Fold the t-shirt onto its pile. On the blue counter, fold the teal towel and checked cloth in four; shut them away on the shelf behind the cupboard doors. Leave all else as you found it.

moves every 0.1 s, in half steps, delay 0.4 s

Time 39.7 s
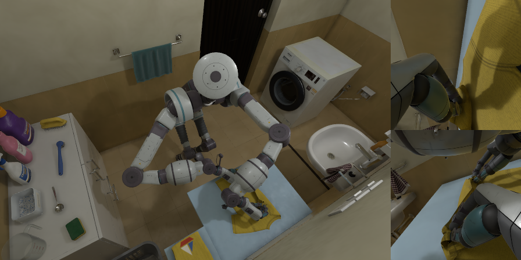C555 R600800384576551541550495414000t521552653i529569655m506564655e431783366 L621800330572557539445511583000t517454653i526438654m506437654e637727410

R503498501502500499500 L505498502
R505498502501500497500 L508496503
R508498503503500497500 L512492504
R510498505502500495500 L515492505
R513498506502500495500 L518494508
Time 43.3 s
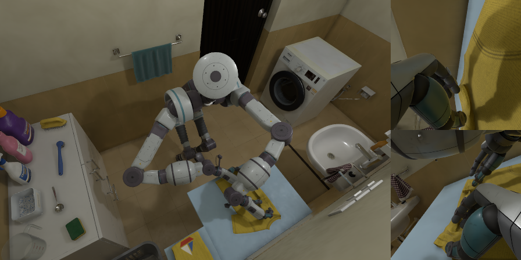C555 R601801384579544543550495414041t521527653i530588654m506588655e431787368 L625800331572558539445511583041t521473653i530411655m506411655e640727412

R497500499 L497500499
hold
hold
hold
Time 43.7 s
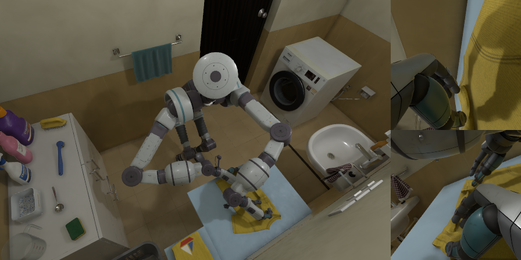C555 R600801384579544543550495414041t521527653i530588654m506588655e430786368 L624800330572557540445511583041t521473653i530411655m506411655e639727411

hold
R492492497499500503500 L499492503498502505500
R486482490496500506500 L498482505496502512500
R477470485493500511500 L497470508496504519500
R473464485494500513500 L495464510496506523500
R467458480491500516500 L494460513493508526500
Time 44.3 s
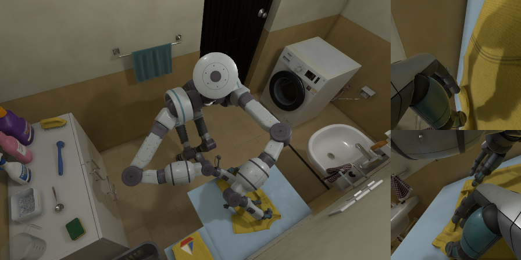C555 R600801383579544543550495414041t521527653i530588654m506588655e429786368 L623800330572557540445511583041t521473653i530411655m506411655e639727411

R466458477489498517500e478422487 L495458515492508529500e552476542
R467460474490498519500 L498460518492506531500
R469466475490498519500 L502462523492506531500
R474472476488498519500 L510472533490504530500
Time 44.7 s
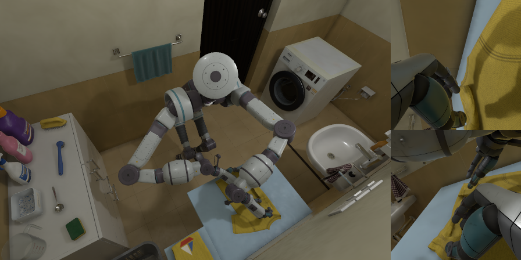C555 R595796381576550541550495414041t521527653i530588654m506588655e426777366 L622795331566566536447507585041t521472653i530411655m506411655e645724415

R476476477488496519500 L517478540488502530500
R479478478490496519500 L523484549487500528500e573506575
R479478478490496519500e498458494 L528488556487500528500e574510583
R478478476488496519500e498460494 L528490558485500529500e573516590
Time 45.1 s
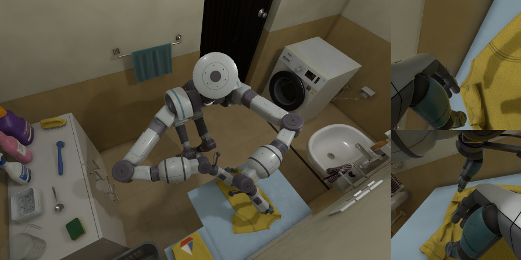C555 R588789376569562538551495414041t521527653i530588654m506588655e422763364 L621788335553580528451502587041t521472653i530411655m506411655e657721425

R478478476487496518500e499464496 L530492557485500529500e570520595
R479482478487498518500 L531494559487498528500
R479480478490498519500 L530492557487498528500
R479478478490496519500 L528490558485500529500
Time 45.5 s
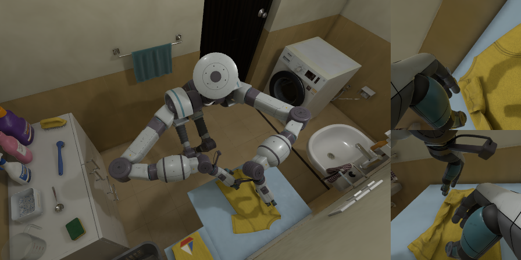C555 R583785371559573534554495416041t521527653i530588654m506588655e421755363 L624784344536591519452501588041t521472653i530411655m506411655e671722440

R479478478488496519500 L528494558485500529500
R479480478488498519500 L531494559485500529500e542524610
R479480478488498519500 L530494557487500528500e536520612
R479480478487496518500 L530492557485500529500
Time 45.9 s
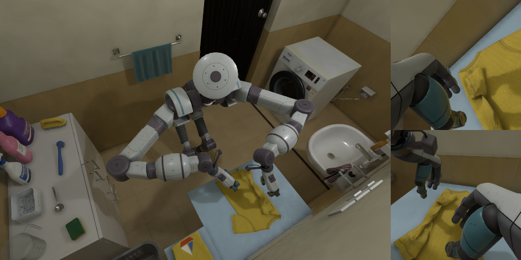C555 R578781366549583528556495417041t521527653i530588654m506588655e421748363 L630782355517598508452501588041t521472653i530411655m506411655e685727460

R479480478489496517500 L528494558486500531500
R479480478490496519500 L528496558485500529500
R480480480488498519500 L529494555485500529500
R480482480488498519500 L529494553487500526500
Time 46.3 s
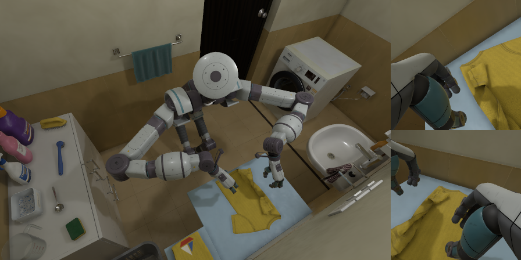C555 R573777361537590521558495419041t521527653i530588654m506588655e422743362 L635781367498600498452501588041t521472653i530411655m506411655e694732483

R483484483491498516500 L525494550488500526500
R485486484492498514500 L519496540491500521500
R489492487493498509500 L515498529493500515500
R493496492 L508500514
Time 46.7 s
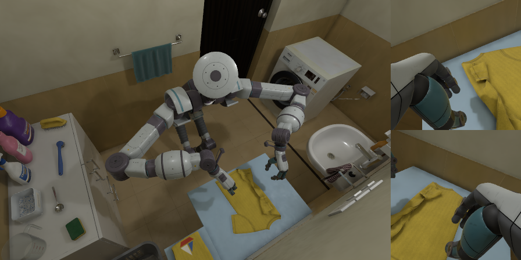C555 R569773356525596514561496421041t521527653i530588654m506588655e423739361 L640779378478597487452501588041t521472653i530411655m506411655e698737508

hold
R500500500501500502500
hold
hold
